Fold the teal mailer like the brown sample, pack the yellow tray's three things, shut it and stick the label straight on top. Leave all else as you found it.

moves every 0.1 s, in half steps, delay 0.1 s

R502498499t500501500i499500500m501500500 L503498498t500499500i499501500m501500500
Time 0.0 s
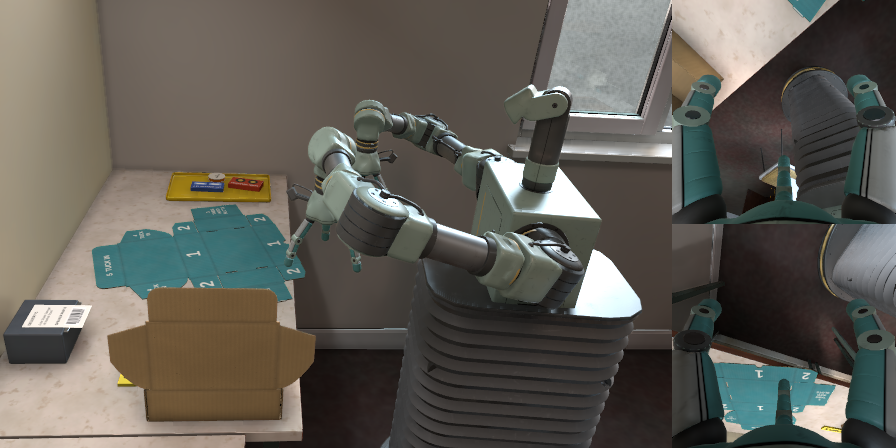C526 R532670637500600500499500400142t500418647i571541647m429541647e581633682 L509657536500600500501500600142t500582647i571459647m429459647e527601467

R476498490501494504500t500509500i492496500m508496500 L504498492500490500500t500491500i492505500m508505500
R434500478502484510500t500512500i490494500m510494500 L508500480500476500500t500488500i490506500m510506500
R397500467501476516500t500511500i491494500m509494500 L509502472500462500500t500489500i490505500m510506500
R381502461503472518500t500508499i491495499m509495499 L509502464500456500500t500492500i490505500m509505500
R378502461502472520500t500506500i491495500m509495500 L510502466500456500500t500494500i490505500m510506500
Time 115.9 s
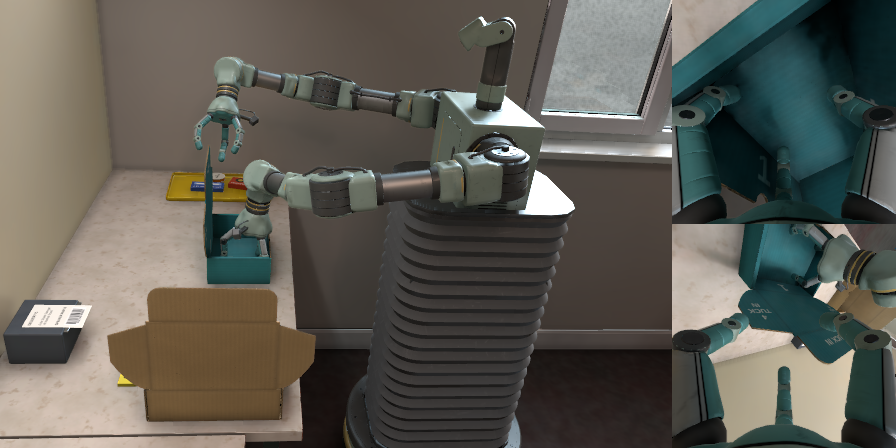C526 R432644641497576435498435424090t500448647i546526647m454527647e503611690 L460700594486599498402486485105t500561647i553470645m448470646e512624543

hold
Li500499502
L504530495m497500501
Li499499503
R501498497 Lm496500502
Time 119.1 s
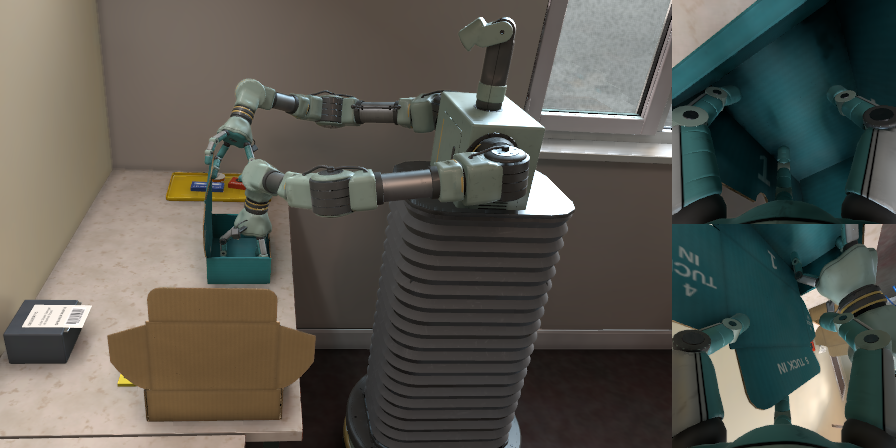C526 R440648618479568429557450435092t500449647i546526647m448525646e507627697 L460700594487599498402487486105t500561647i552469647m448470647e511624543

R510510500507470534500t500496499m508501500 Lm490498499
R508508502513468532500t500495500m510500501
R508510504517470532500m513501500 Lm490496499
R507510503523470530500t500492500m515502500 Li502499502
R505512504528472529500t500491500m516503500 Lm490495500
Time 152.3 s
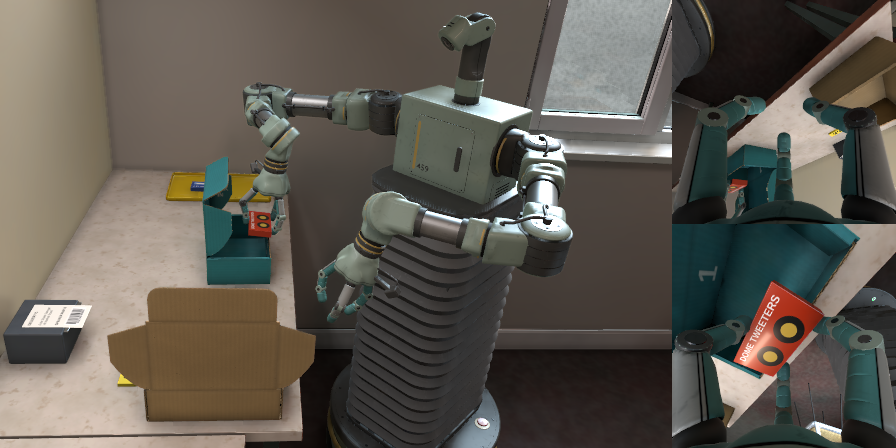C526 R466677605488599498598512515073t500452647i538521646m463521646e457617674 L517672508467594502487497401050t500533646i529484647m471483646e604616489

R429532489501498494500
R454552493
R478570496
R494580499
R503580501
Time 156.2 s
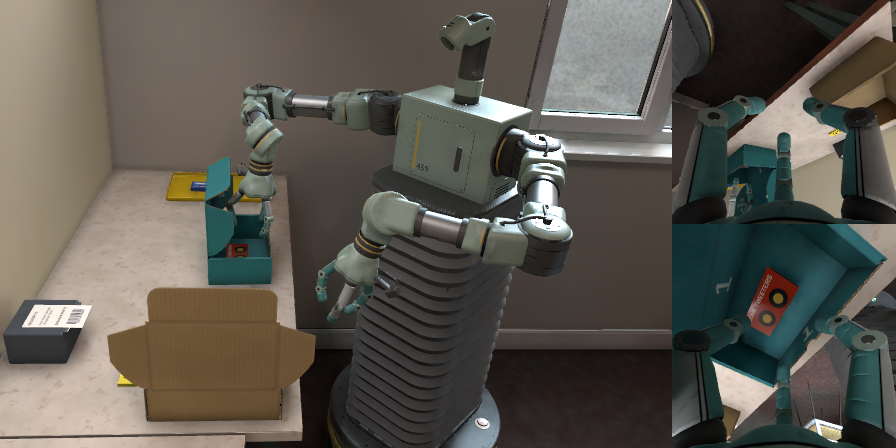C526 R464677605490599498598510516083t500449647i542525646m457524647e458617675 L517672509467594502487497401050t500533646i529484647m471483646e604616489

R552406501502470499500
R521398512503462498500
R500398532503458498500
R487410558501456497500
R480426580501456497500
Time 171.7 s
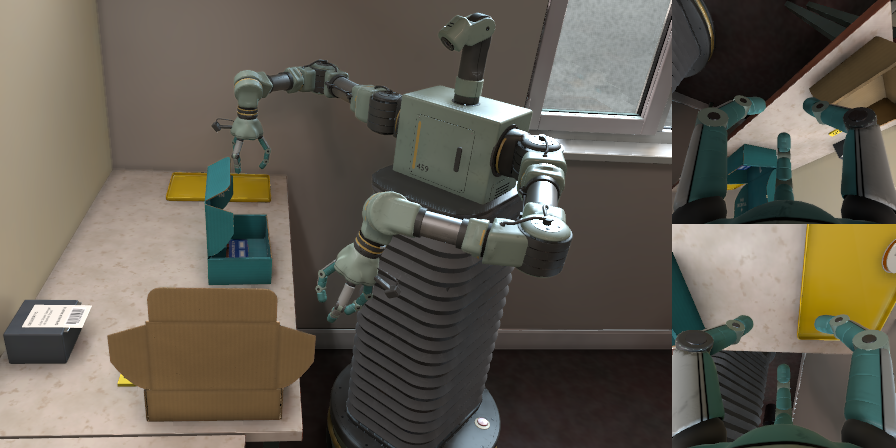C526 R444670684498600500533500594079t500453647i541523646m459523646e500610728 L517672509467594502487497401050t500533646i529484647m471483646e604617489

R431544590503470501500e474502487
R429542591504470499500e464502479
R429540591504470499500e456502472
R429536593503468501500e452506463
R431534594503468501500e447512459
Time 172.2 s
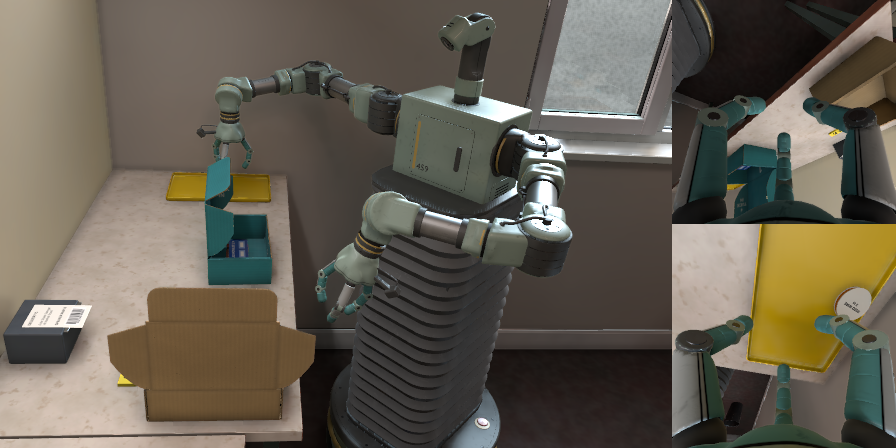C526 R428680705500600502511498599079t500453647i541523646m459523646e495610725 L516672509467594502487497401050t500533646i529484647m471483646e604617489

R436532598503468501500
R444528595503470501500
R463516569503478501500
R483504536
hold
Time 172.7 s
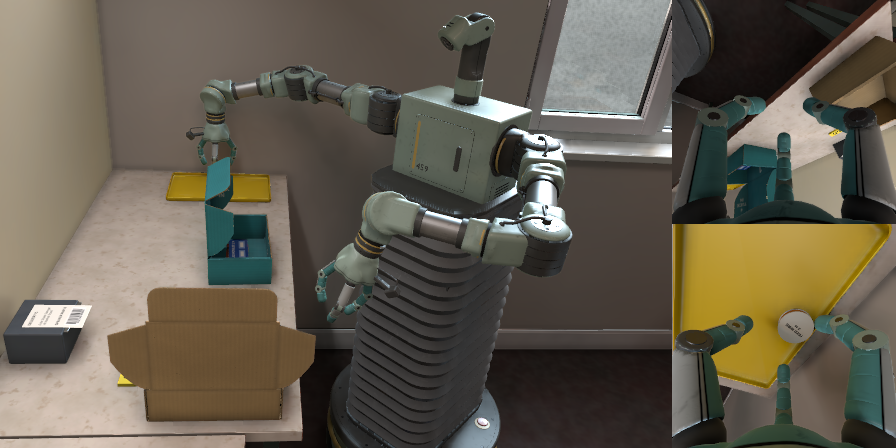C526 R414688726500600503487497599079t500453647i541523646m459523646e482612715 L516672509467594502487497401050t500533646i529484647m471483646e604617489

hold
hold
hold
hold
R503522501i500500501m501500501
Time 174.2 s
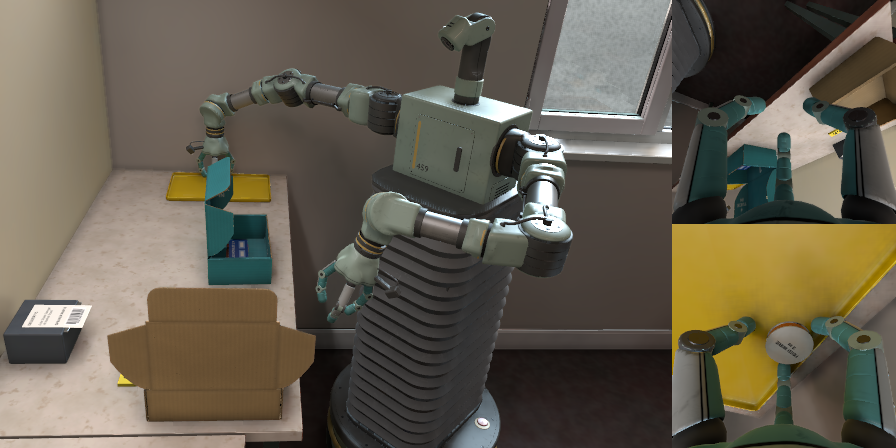C526 R413701728500600504486496599070t500456647i537521647m463521647e477614710 L517672508467594502487497401050t500533646i529484647m471483646e604617489

R502498506m510494498
R503496505t500509498i489494497m511494497
R503496505t500506499i489495497m512495497
Rt500496502i500503501m500503501
Rt500499501i496501500m504500500
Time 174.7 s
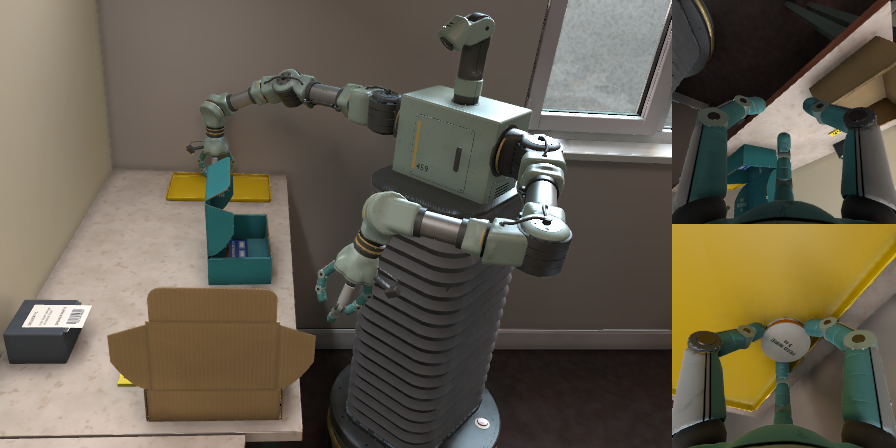C526 R413701729500600504486496599053t500467645i532515645m468515645e476614709 L516672509467594502487497401050t500533646i529484647m471483646e604617489

Rt500504500i490497499m510497499
Rt500509498i485494496m515494496
hold
hold
Rt500506498
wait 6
R504484499
R507472495500502500500
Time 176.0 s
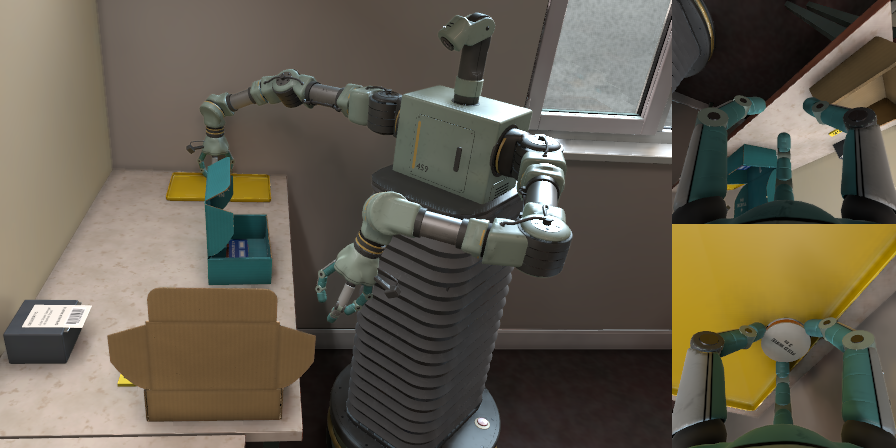C526 R413701729500600504486496599052t500468645i531516646m469516646e476614709 L517672509467594502487497401050t500533646i529484647m471483646e604617489

R519456475500508500500
R531444449498516501500e549476553
R546438426498522504500e560470558 Le496498501
R557440414498526504500e559470549
R567444407497528502500e554474543
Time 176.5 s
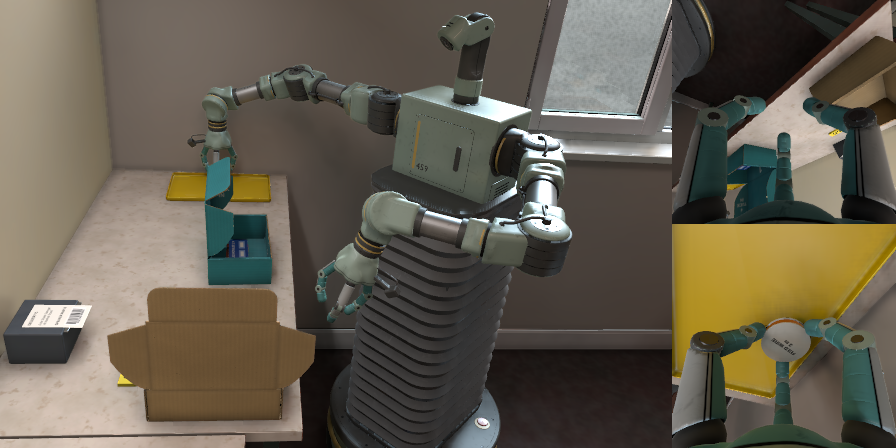C526 R417692722499600503494497600052t500468645i531516646m469516646e485611718 L516672509467594502487497401050t500533646i529484647m471483646e605617489

R570446405497530502500e550482536
R573446408496530501500e542488529
R574444410496530501500
R572442411496530501500
R570440412497530502500
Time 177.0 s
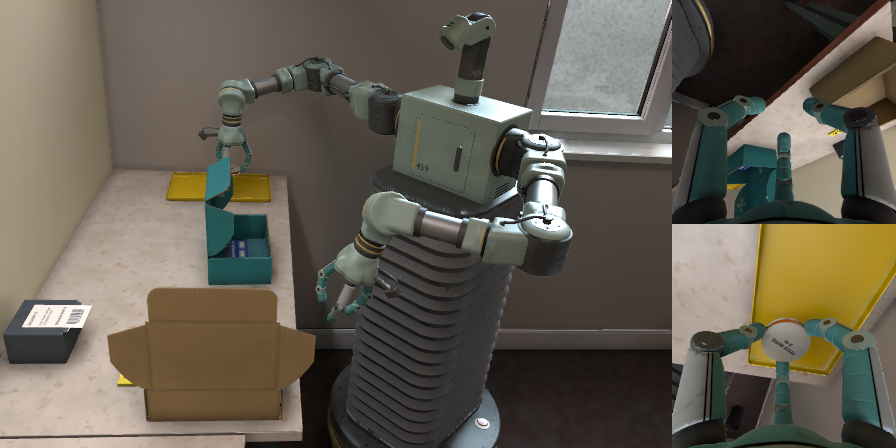C526 R432680701498600502517499599052t500468645i531516646m469516646e497606727 L517672509467594502487497401050t500533646i529484647m471483646e604616489

R568438412497530502500e512496506
R565436408496530501500i485495496m515495496e500502500
R561436406496530501500e488506494
R558436404496530501500
R554440402497530502500
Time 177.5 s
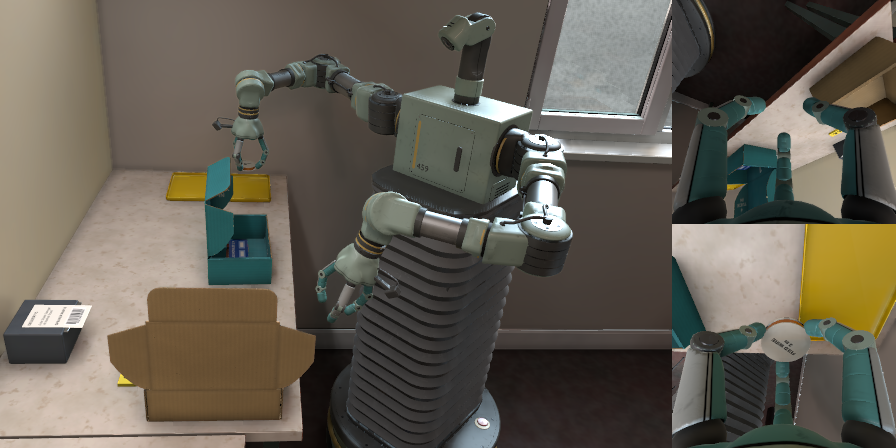C526 R446667680496600500539502592052t500468645i531516646m469516646e500605729 L517672509467594502487497401050t500533646i529484647m471483646e604616489

R551442401497532502500
R547446396497532502500
R545450393496532501500
R542456388494530502500
R538462386494532502500
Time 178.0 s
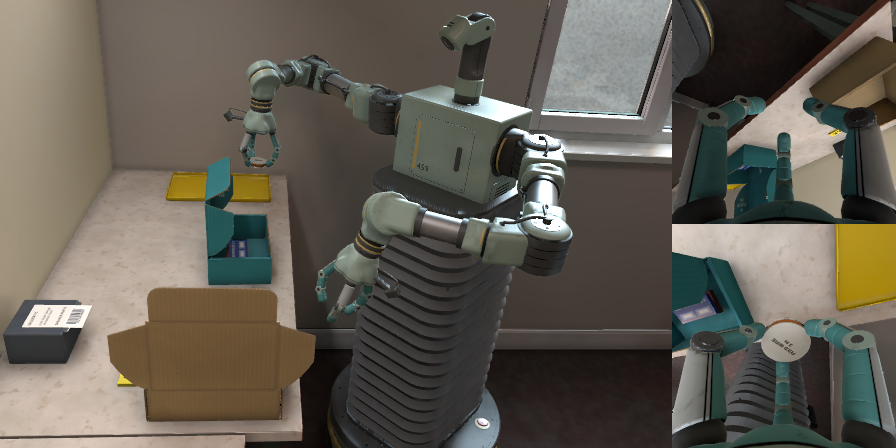C526 R457654657494600499560505580052t500468645i531516646m469516646e489605721 L517672509467594502487497401050t500533646i529484647m471483646e604616489

R537470384497532502500
R535480383497534502500
R534494381497534502500
R533506380495534503500
R533524382495536503500e434514373 Le500502500
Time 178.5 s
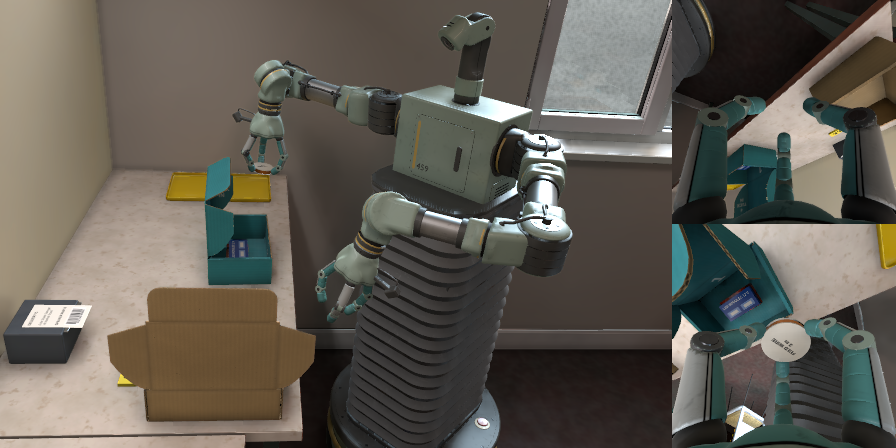C526 R464649631491600498578508562052t500468645i531516646m469516646e469607700 L516672508467594502487497401050t500533646i529484647m471483646e604616489

R532540388494538502500
R529562405495540503500
R524582422495542503500i485496496m516496496
R516600457495542503500
R510610490494540502500
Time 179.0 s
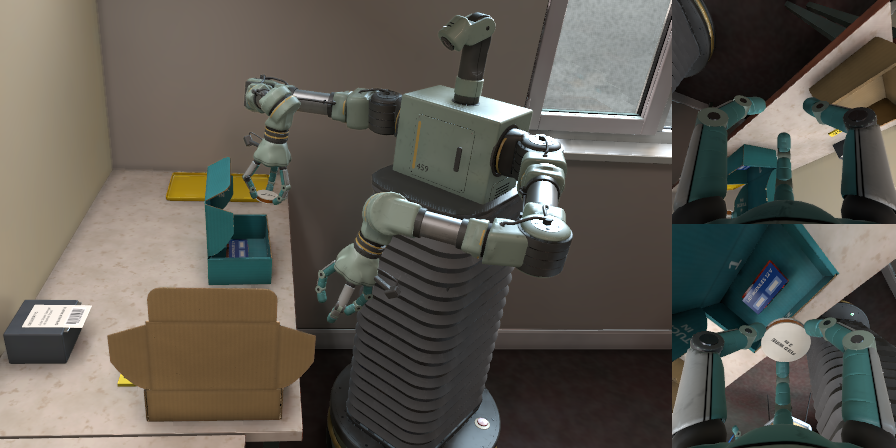C526 R470660607488599498593512536052t500468645i531516646m469516646e457613674 L517672508467594502487497401050t500533646i529484647m471483646e604616489

R506582508495528503500t500505499
R502542510497514502500m515495495
hold
R503498501
R504496499500500500500i484496496
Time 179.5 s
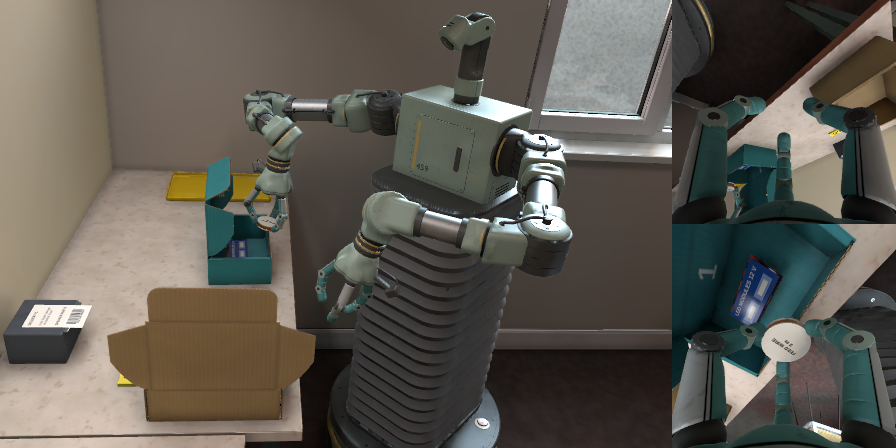C526 R471676606486599498597514517052t500468645i531516646m469516646e458622674 L517672509467594502487497401050t500533646i529484647m471483646e604616489

hold
R500496500
R475500495
R444504490
R422514486
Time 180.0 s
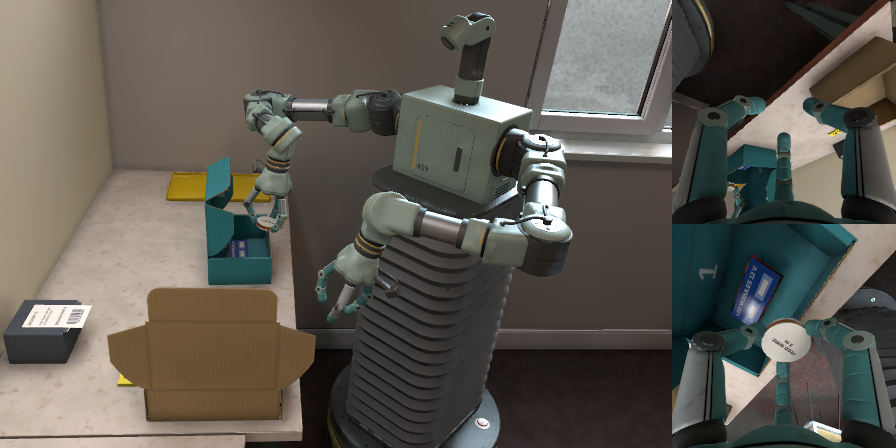C526 R470676605486599498597514517052t500469645i531517646m469516646e458622674 L517672508467594502487497401050t500533646i529484647m471483646e604616489

R419524485
R442546489500500500500
R469566494500500500500
R492562498
R500542500
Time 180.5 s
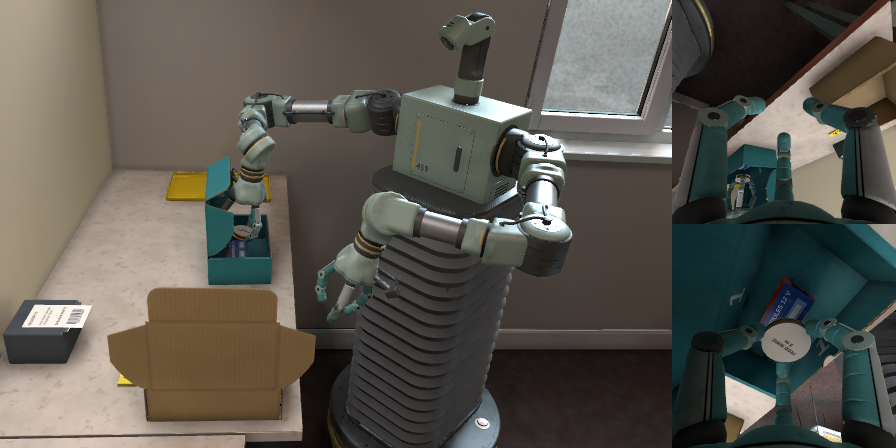C526 R455684603487599498598513517052t500469645i531517646m469516646e458624674 L516672508467594502487497401050t500533646i529484647m471483646e604616489

R502522499
R503516501t500504499i487496497m513496497
R503510501t500502500i494498499m506498499
Rt500499500i501500500m499500500
Rt500498500i501501500m498501500
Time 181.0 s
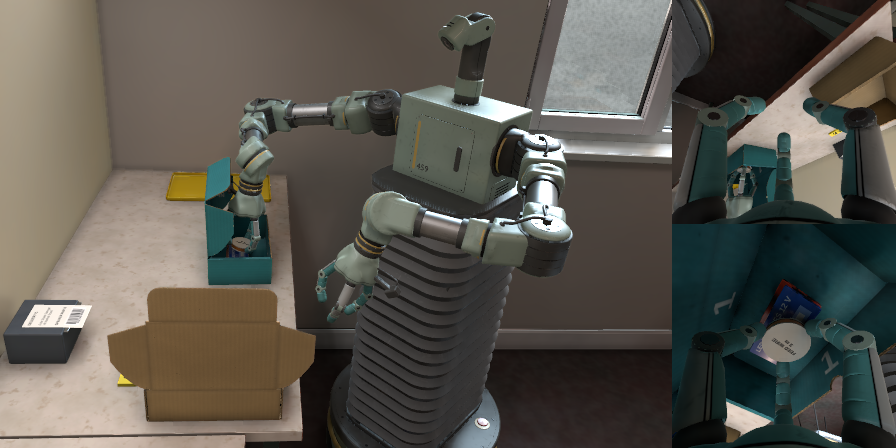C526 R454692603487599498598513517053t500468646i531517646m469517646e459628674 L517672509467594502487497401050t500533646i529484647m471483646e604616489

Rt500497500i502502500m498502500
Rt500496500i503502500m497502500
Rt500491500i506504500m495504500
Rt500492501i504503500m496503500
Rt500494501m497503500
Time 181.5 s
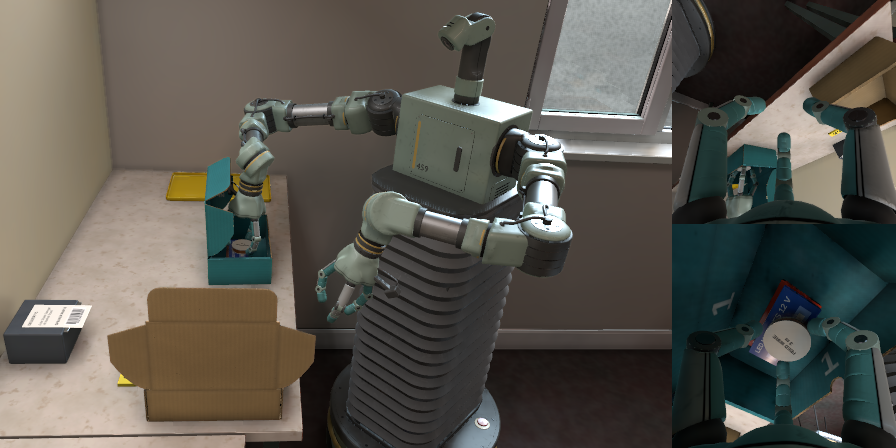C526 R454692603487599498598513517063t500463646i535519646m465519646e459628674 L517672509467594502487497401050t500533646i529484647m471483646e604616489

hold
Ri501501500
Rt500499500
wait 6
R506452501t500496500i503502500m497502500 L503462483504510499500t500507500i506496500m494496500
R517412503 L503428466508520497500t500515500i513492500m487492500
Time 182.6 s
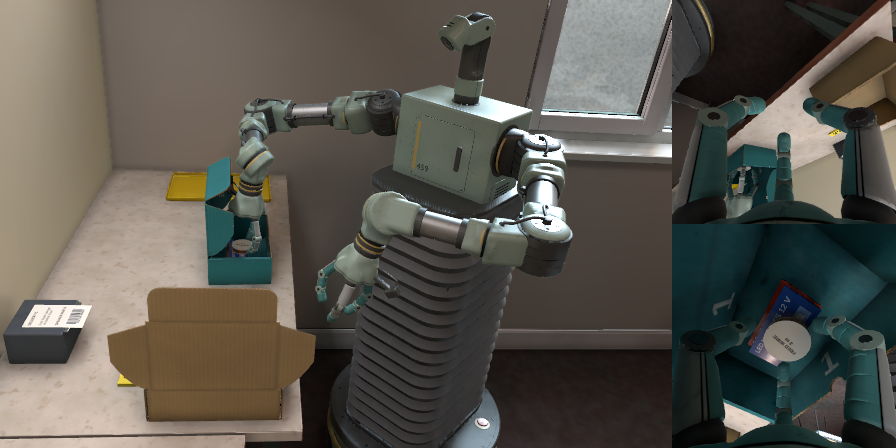C526 R454692603487599498598513517072t500456647i538522646m462522646e459628674 L517672509467594502486498401051t500533646i529484647m471483646e604616489

R550404509i503502500m497502500 L503402452510526498500t500522500i520488500m480489500
R586426511 L503398452512530496500t500518500i517490500m483491500
R597444496501502497500t500499500 L502398450512530496500
R587446471501506497500 L500398451512530496500
R562442438499508496500 L502400450512530496500
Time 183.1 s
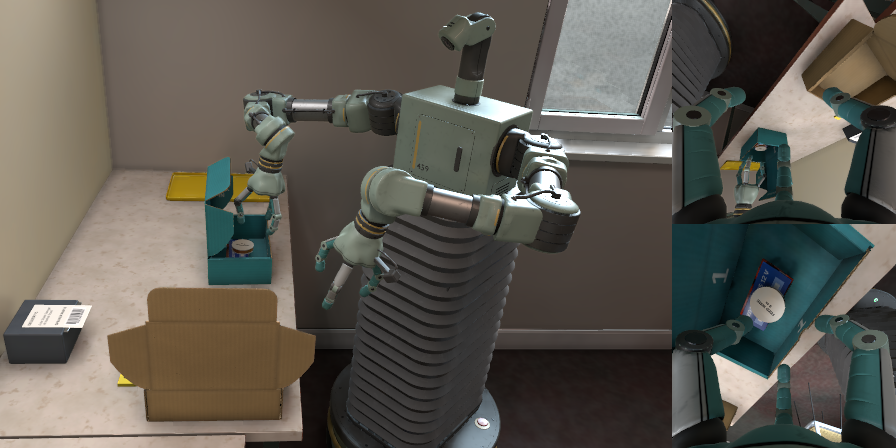C526 R470673602487599498598513516079t500452647i541524646m459524646e457622670 L517649497472594518464508407099t500557647i550471647m450472647e603602489

R539434412499510496500 L502400450511530495500
R526430397499510496500 L503400452509528496500
R523428394499510496500 L502404457509528496500
R522428395498510497500 L502432472
R522426395498510497500 L504464488503510501500
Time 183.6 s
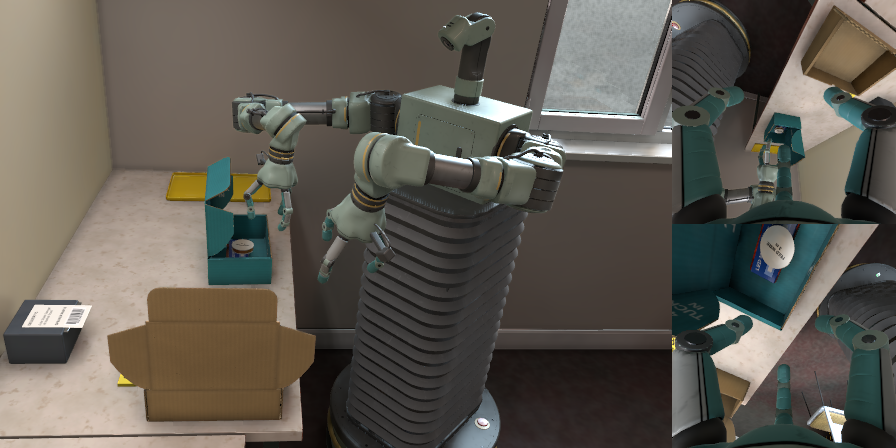C526 R476659580490600498599510508080t500452647i541524646m459524646e454616643 L516628487481593531446517417100t500557647i550471647m450471647e592587496

R522426395498512497500e514438390 Le487498506
R522428395498512497500e520434399
R522428395498512497500e526438401
R520428396498510497500e534448401
R520426396498510497500
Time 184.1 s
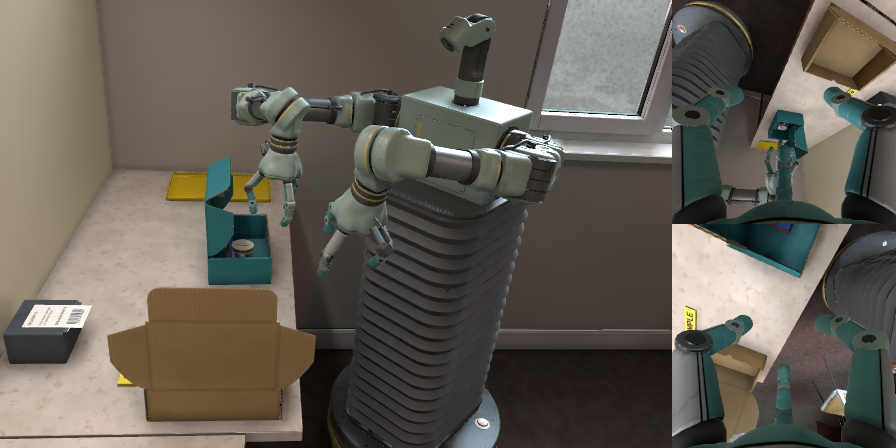C526 R480644558493600498600507500080t500452647i541524646m459524646e457605624 L517627487481593532445516418100t500557647i550471647m450471647e592586496

R520428396498510497500
R520428396498510497500
R520428396496512498500
R520428396496512498500
R520432403496510498500
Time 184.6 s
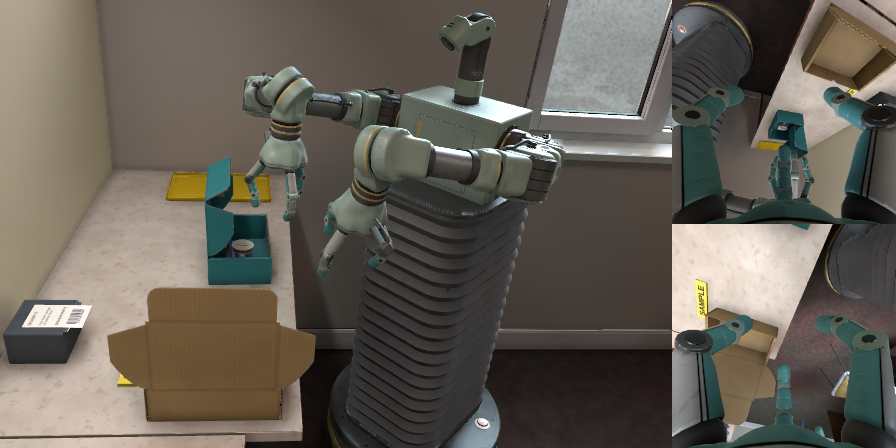C526 R484628534496600497600504491080t500452647i541524646m459524646e468592603 L517627487481593531445516418100t500557647i550471647m450471647e592586496

R513452435
R507476471497504499500
hold
hold
hold
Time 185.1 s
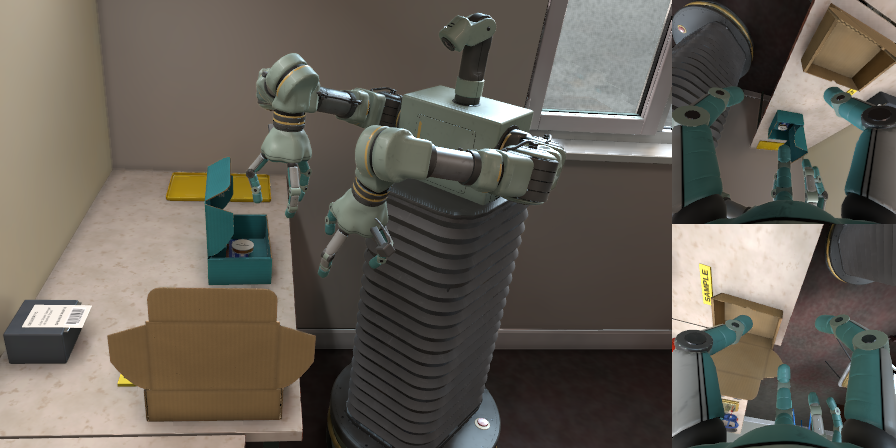C526 R486621523497600496599503487080t500452647i541524646m459524646e478584592 L517627486481593531445516418100t500557647i550471647m450471647e592586496

hold
hold
L503498505
L505498507
L505496507
hold
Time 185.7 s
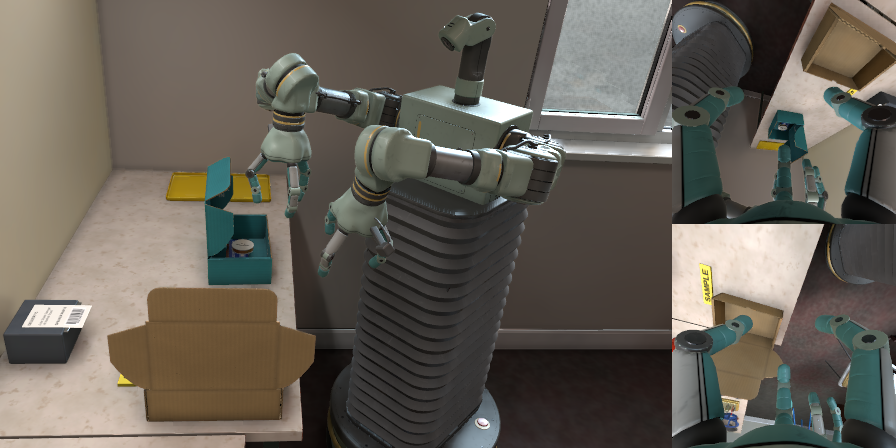C526 R486621523496600496599503487080t500452647i541524646m459524646e478585592 L517627487481593531445516418100t500557647i550471647m450471647e592586496

R502500503
hold
hold
B500500499
B502501492
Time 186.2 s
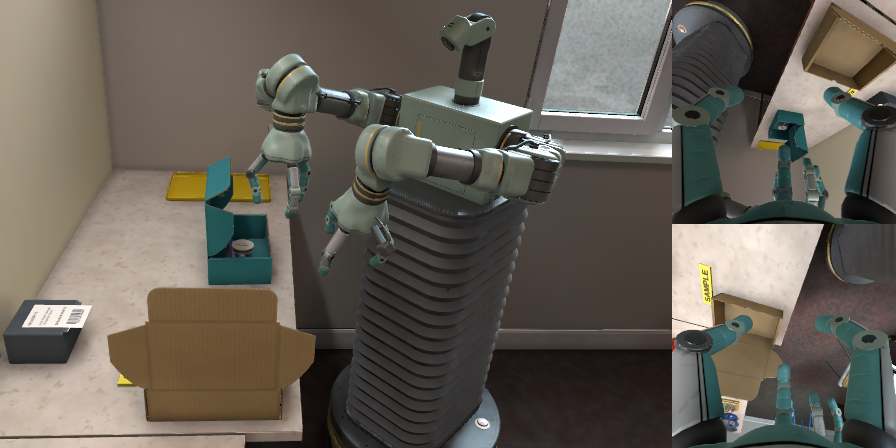C526 R486621523496600496599503487080t500452647i541524646m459524646e478585592 L517627487481593531445516418100t500557647i550471647m450471647e593586496

B506503481
B509505468
L498502501 B512506457
B515508447
B518509439
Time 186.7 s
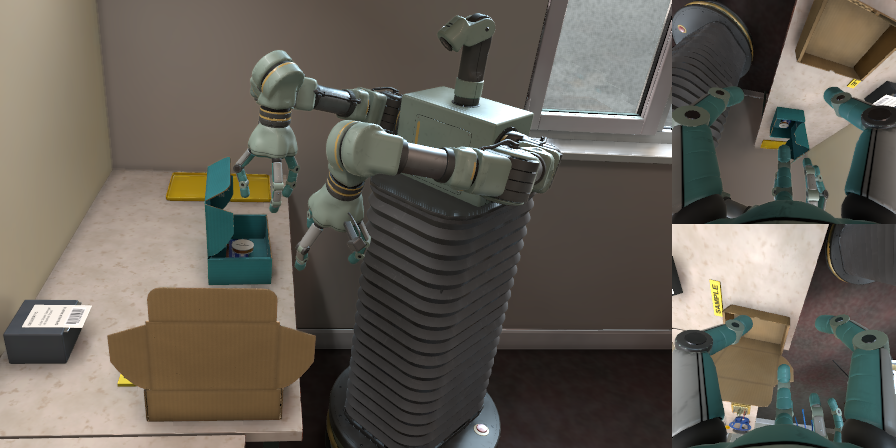C526 R477621529496600496598503478080t500452647i541524646m459524646e475585598 L505627490484593533438516423100t500557647i550471647m450471647e580586492

R501496504 B520509432
B522510427
B522511423
B523510422
B522510423
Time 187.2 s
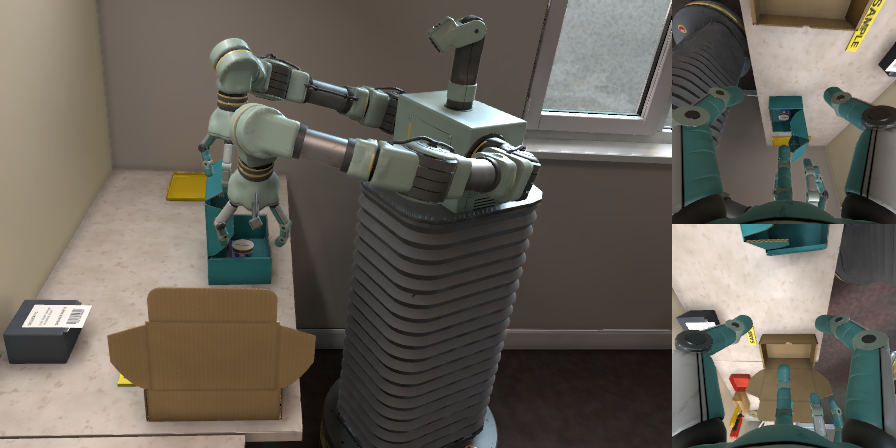C526 R453621550495600497589503454080t500452647i541524646m459524646e469585618 L470627506493593536420516442100t500557647i550471647m450471647e544586488

B521510426
B520510431
B519509438
B516507446
B512506456
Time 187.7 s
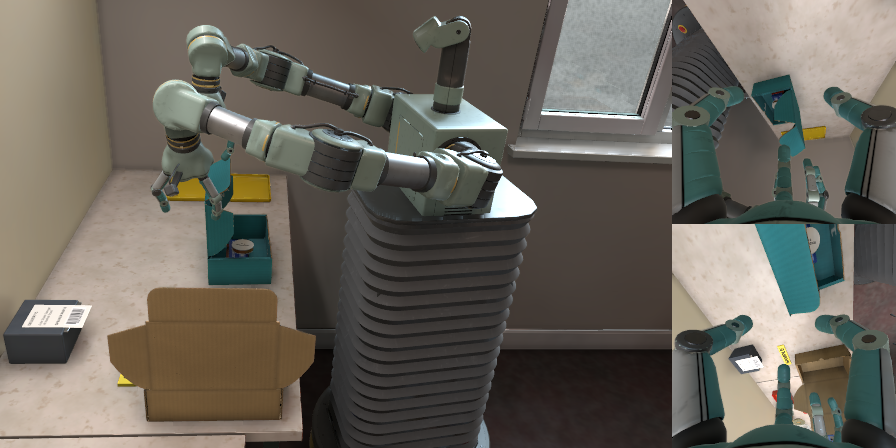C526 R435621578495600499573503432080t500452647i541524646m459524646e468585639 L440627531503593537408516465100t500557647i550471647m450471647e506586494

B509505467
B506503479
B503501491
hold
hold
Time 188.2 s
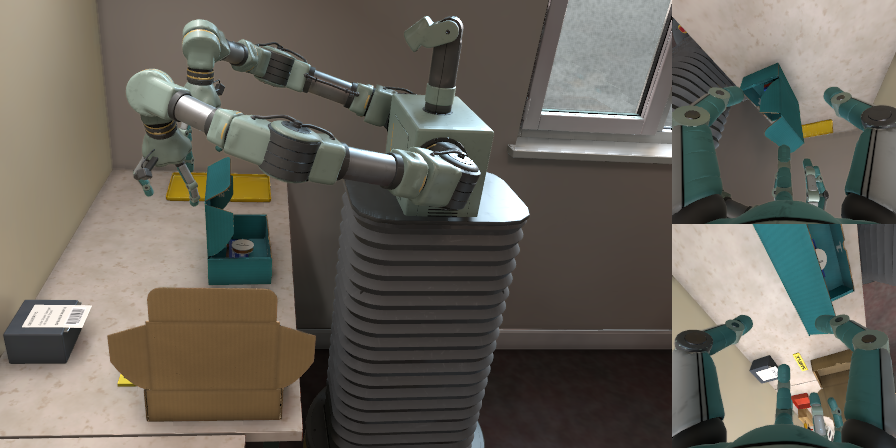C526 R430621591495600499565503424080t500452647i541524646m459524646e470585648 L429627543507593536404516476100t500557647i550471647m450471647e492586499

R509536516500502500500 L497536514
R509570528500506500500 L491576528
R508568529 L486606539500502500500
L485610542
L488608542
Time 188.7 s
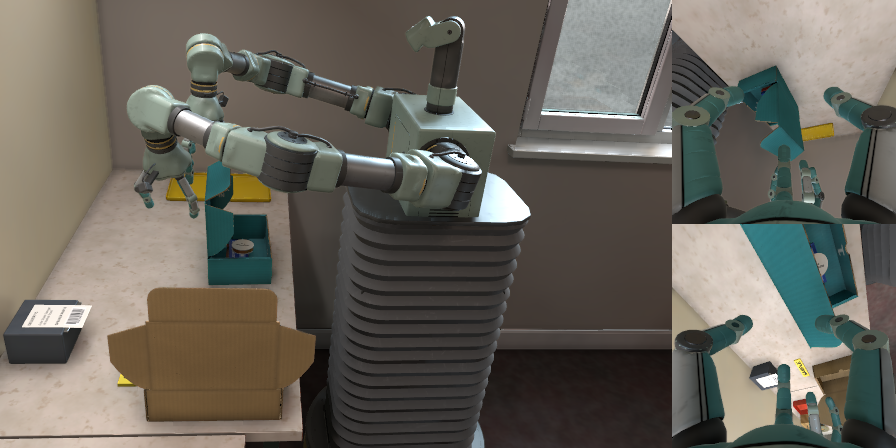C526 R431630594495600499564503423080t500452647i541524646m459524646e468592653 L428638547507593536404516476100t500557647i550471647m450471647e490593500

L490608538
L492606537500502500500
L491608540
L494608543
L498608543
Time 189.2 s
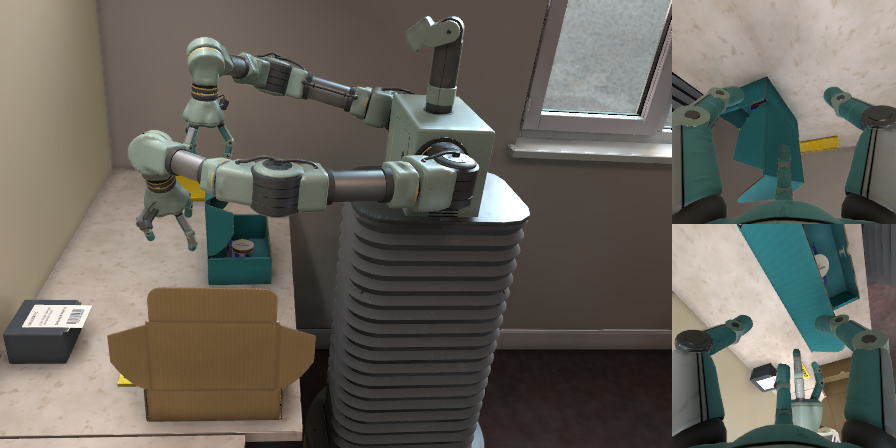C526 R431631595494600499563503423080t500452647i541524646m459524646e468592654 L425663556508593536404517477100t500557647i550471647m450471647e485608506

L505606543
L512606542
L519604545499502503500
L522598543
R503498501 L519566531
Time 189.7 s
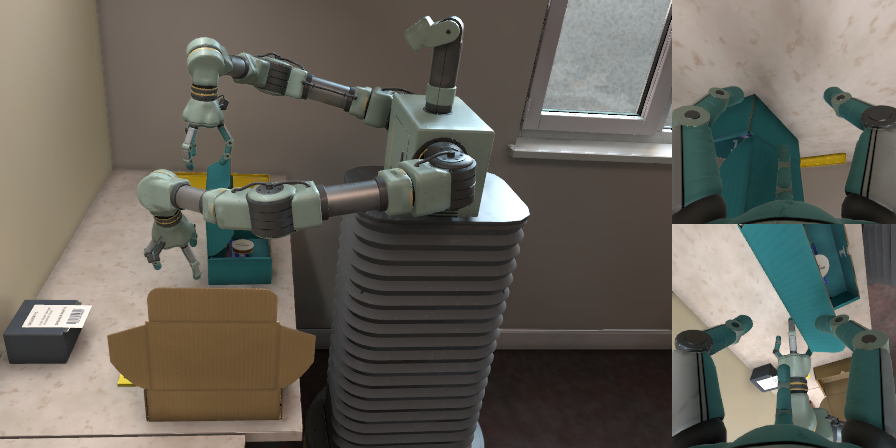C526 R431631595495600499563503423080t500452647i541524646m459524646e468592654 L425688565508593536404517477100t500557647i550471647m450471647e484623514

L510530515500500500500
hold
hold
hold
hold
hold
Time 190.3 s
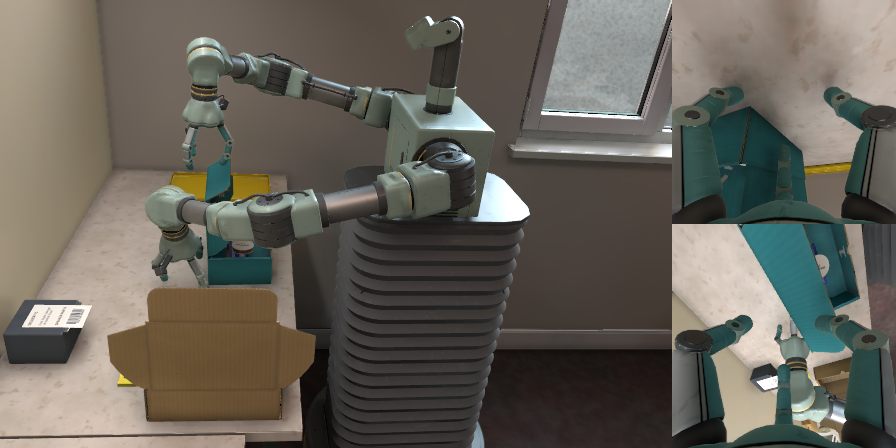C526 R431631595495600499563503423080t500452647i541524646m459524646e468592654 L427697569508593536404516478100t500557647i550471647m450471647e484628516

L503496501
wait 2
R508528504 L508496502
R516556506 L515496504
R536570509 L519496504
R553562510 L519496504
R567554512 L514496503
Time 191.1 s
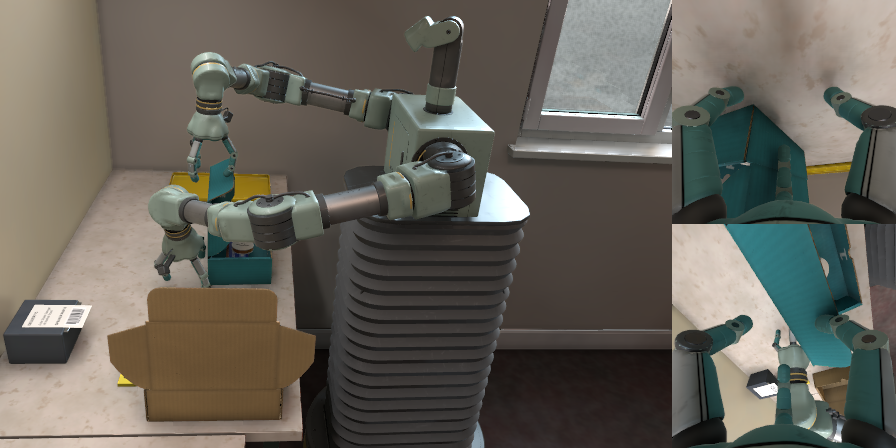C526 R436642596494600499563503423080t500452647i541524646m459524646e467601658 L429697570508593536404516478100t500557647i550471647m450471647e485628514

R572552513
R570556513
R564560512499500503500i501501501 L504498499
R555568508499500506500
R546574507498500508500e508558521
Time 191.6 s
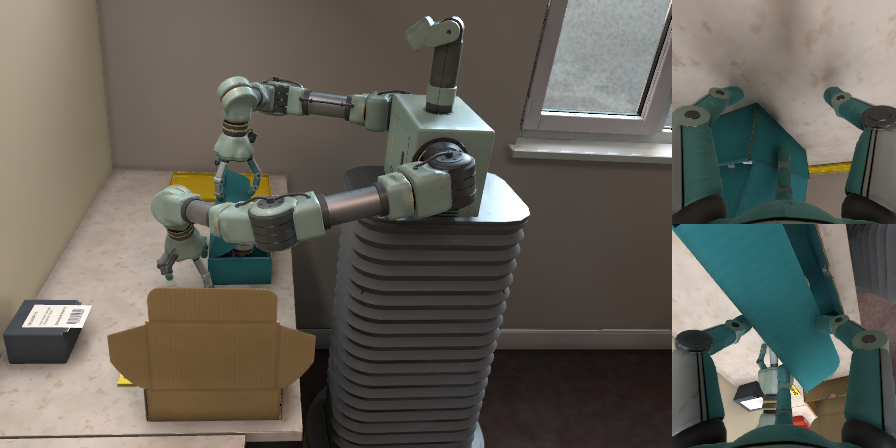C526 R451655598493600499563504423080t500452647i542524647m459524646e468613666 L430697570508593536404516478100t500557647i550471647m450471647e485628513

R536580507498500511500e509558520
R528580505496500515500
R519568504497500517500
R511550502499500516500i497499500e507532514
R508536502499500513500t500504500i495497499m505498500e505516507
